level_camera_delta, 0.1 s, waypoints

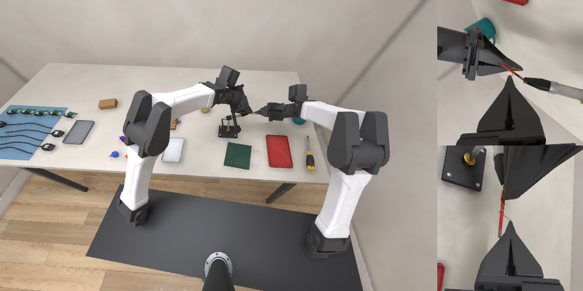R 177 567 527, -54 66 52, 3 -60 80, 0. L 142 523 491, 69 60 40, -68 73 9, 0. Camera 1491, 0 85 52, 100 0 0

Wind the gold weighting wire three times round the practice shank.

R501472510501503498500 L500500500500500500500
